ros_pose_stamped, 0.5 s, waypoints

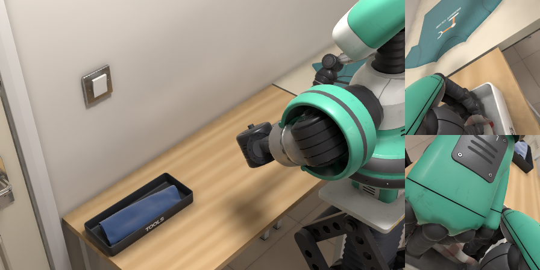R 387 -269 24, -1 0 -100, 2 100 0, 1, tips 17 28 124, 24 45 124, 6 44 124, -10 43 56, -22 42 51. L 299 -273 29, 1 -1 -100, -19 98 -1, 0, tips 15 -38 124, 23 -53 124, 6 -52 126, -10 -43 56, -22 -42 51. Base. Camera -503 1033 1227, 58 -53 -62, -69 -72 -3
right_pose: {position: {x: 0.3866, y: -0.2685, z: 0.0244}, orientation: {x: -0.011, y: -1.000, z: -0.001, w: 0.004}}
right_gripper: {position: 0.0010}
right_thumb: {thumb_x: 0.0174, thumb_y: 0.0284, thumb_z: 0.1239}
right_index: {index_x: 0.0240, index_y: 0.0447, index_z: 0.1238}
right_middle: {middle_x: 0.0059, middle_y: 0.0439, middle_z: 0.1240}
right_ring: {ring_x: -0.0097, ring_y: 0.0431, ring_z: 0.0558}
right_little: {little_x: -0.0217, little_y: 0.0418, little_z: 0.0513}
left_pose: {position: {x: 0.2993, y: -0.2731, z: 0.0286}, orientation: {x: -0.094, y: 0.996, z: -0.003, w: 0.002}}
left_gripper: {position: 0.0000}
left_thumb: {thumb_x: 0.0146, thumb_y: -0.0378, thumb_z: 0.1243}
left_index: {index_x: 0.0227, index_y: -0.0531, index_z: 0.1239}
left_middle: {middle_x: 0.0063, middle_y: -0.0518, middle_z: 0.1259}
left_ring: {ring_x: -0.0097, ring_y: -0.0426, ring_z: 0.0559}
left_little: {little_x: -0.0218, little_y: -0.0418, little_z: 0.0509}
base: {forward: 0.0000, left: 0.0000, turn_left: 0.000}

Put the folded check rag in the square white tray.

right_pose: {position: {x: 0.3869, y: -0.2688, z: 0.0241}, orientation: {x: -0.011, y: -1.000, z: -0.001, w: 0.004}}
right_gripper: {position: 0.0315}
right_thumb: {thumb_x: 0.0149, thumb_y: 0.0214, thumb_z: 0.1242}
right_index: {index_x: 0.0238, index_y: 0.0689, index_z: 0.1247}
right_middle: {middle_x: 0.0063, middle_y: 0.0705, middle_z: 0.1246}
right_ring: {ring_x: -0.0103, ring_y: 0.0407, ring_z: 0.0618}
right_little: {little_x: -0.0208, little_y: 0.0388, little_z: 0.0563}
left_pose: {position: {x: 0.2996, y: -0.2719, z: 0.0266}, orientation: {x: -0.095, y: 0.996, z: -0.003, w: 0.002}}
left_gripper: {position: 0.0351}
left_thumb: {thumb_x: 0.0154, thumb_y: -0.0204, thumb_z: 0.1239}
left_index: {index_x: 0.0240, index_y: -0.0724, index_z: 0.1252}
left_middle: {middle_x: 0.0060, middle_y: -0.0736, middle_z: 0.1244}
left_ring: {ring_x: -0.0104, ring_y: -0.0414, ring_z: 0.0630}
left_little: {little_x: -0.0209, little_y: -0.0396, little_z: 0.0562}
base: {forward: 0.0000, left: -0.0001, turn_left: 0.000}
